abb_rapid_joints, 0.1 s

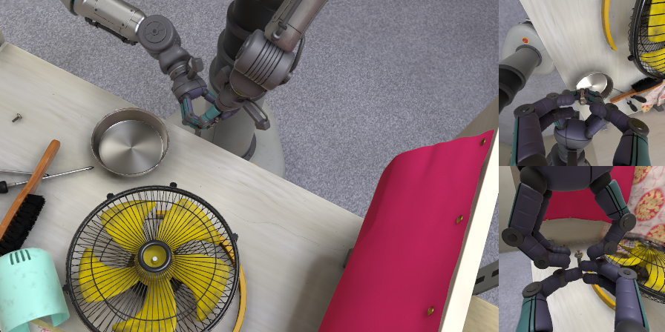R joints 56 40 97 121 -5 29 -35, 351 32 174, 59 79 -18, 81 -55 22, 0, tips 0 -6 84, 8 4 85, -8 5 85. L joints 144 -9 17 102 20 -34 154, 345 30 188, 7 -29 -95, 87 -45 20, 14, tips 0 13 84, 8 -12 85, -8 -12 85. Torso joints 292. Camera 778 126 913, -46 -2 -89, -33 93 15
T_ROB_R: MoveAbsJ [56.4,39.6,97.4,121.4,-5.4,28.6,-34.7], vmax, fine, tool0;
T_ROB_R: g_MoveTo 0.0;
T_ROB_R: Set_thumb [0.0,-6.4,84.1];
T_ROB_R: Set_index [7.6,4.0,85.2];
T_ROB_R: Set_middle [-7.6,5.3,85.2];
T_ROB_L: MoveAbsJ [144.3,-8.5,17.1,102.1,20.5,-33.7,153.8], vmax, fine, tool0;
T_ROB_L: g_MoveTo 14.1;
T_ROB_L: Set_thumb [0.0,13.2,84.4];
T_ROB_L: Set_index [7.6,-12.1,84.7];
T_ROB_L: Set_middle [-7.6,-12.2,84.7];
Set_torso [291.7];

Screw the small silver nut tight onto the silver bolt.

T_ROB_R: Set_thumb [0.0,5.5,73.2];
T_ROB_R: Set_index [7.6,-5.0,80.2];
T_ROB_R: Set_middle [-7.6,-7.6,73.4];
T_ROB_L: MoveAbsJ [144.5,-9.2,16.4,101.9,22.2,-34.3,156.6], vmax, fine, tool0;
T_ROB_L: g_MoveTo 4.7;
T_ROB_L: Set_thumb [0.0,8.1,84.4];
T_ROB_L: Set_index [7.6,-7.1,84.7];
T_ROB_L: Set_middle [-7.6,-7.2,84.7];
